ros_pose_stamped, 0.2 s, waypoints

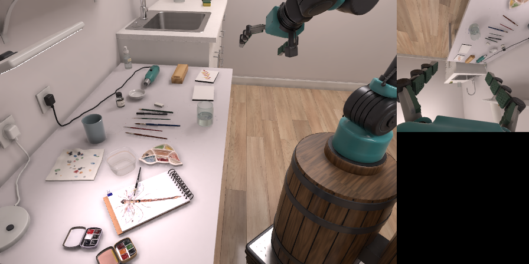R 475 239 391, 68 -23 -70, 52 82 23, 112. Camera -58 871 668, 65 -48 -59, -60 -80 0
pose: {position: {x: 0.4752, y: 0.2391, z: 0.3912}, orientation: {x: 0.296, y: 0.872, z: -0.001, w: 0.390}}
gripper: {position: 0.1117}

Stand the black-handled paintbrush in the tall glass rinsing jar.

pose: {position: {x: 0.4849, y: 0.2799, z: 0.3662}, orientation: {x: 0.299, y: 0.885, z: 0.018, w: 0.357}}
gripper: {position: 0.0718}
